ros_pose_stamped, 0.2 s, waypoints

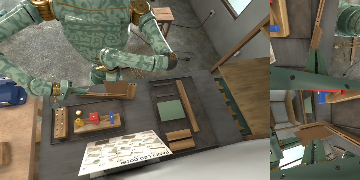R 424 -55 241, -12 87 -48, 20 -45 -87, 6. L 356 96 252, -1 3 -100, -100 5 1, 3. Base. Camera 747 124 961, -42 12 -90, 5 99 11
right_pose: {position: {x: 0.4239, y: -0.0553, z: 0.2414}, orientation: {x: -0.851, y: -0.116, z: -0.002, w: 0.512}}
right_gripper: {position: 0.0059}
left_pose: {position: {x: 0.3559, y: 0.0963, z: 0.2519}, orientation: {x: -0.688, y: 0.725, z: 0.012, w: 0.006}}
left_gripper: {position: 0.0028}
base: {forward: 0.0000, left: 0.0000, turn_left: 0.000}

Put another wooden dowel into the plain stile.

right_pose: {position: {x: 0.4238, y: -0.0552, z: 0.2415}, orientation: {x: -0.852, y: -0.119, z: -0.003, w: 0.509}}
right_gripper: {position: 0.0000}
left_pose: {position: {x: 0.3551, y: 0.0997, z: 0.2346}, orientation: {x: -0.689, y: 0.724, z: 0.019, w: 0.006}}
left_gripper: {position: 0.0001}
base: {forward: 0.0000, left: -0.0001, turn_left: 0.000}
